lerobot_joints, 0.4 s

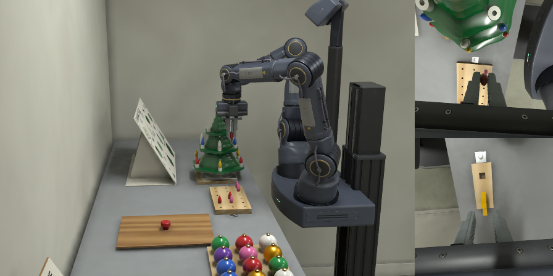R joints -104 7 -117 118 -15 62 -96, 323 -308 962, 0 0 -100, 100 0 0, 26. L joints -25 18 19 95 -20 82 -40, 357 34 1055, 0 0 -100, -100 -1 0, 11. Torso joints 452. Base. Camera 605 1850 1524, -8 -96 -26, -100 9 0
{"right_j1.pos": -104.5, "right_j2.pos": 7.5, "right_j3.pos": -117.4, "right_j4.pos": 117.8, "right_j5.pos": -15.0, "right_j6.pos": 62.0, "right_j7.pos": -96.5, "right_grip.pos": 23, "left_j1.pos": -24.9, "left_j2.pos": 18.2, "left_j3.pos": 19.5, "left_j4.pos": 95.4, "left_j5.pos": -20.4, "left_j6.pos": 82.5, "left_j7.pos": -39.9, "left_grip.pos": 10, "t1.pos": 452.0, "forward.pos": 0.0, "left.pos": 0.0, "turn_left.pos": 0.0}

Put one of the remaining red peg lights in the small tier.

{"right_j1.pos": -104.5, "right_j2.pos": 7.5, "right_j3.pos": -117.4, "right_j4.pos": 117.7, "right_j5.pos": -14.9, "right_j6.pos": 62.0, "right_j7.pos": -96.5, "right_grip.pos": 23, "left_j1.pos": -35.6, "left_j2.pos": 27.9, "left_j3.pos": 22.2, "left_j4.pos": 80.1, "left_j5.pos": -20.8, "left_j6.pos": 91.3, "left_j7.pos": -29.9, "left_grip.pos": 7, "t1.pos": 452.0, "forward.pos": 0.0, "left.pos": 0.0, "turn_left.pos": 0.0}
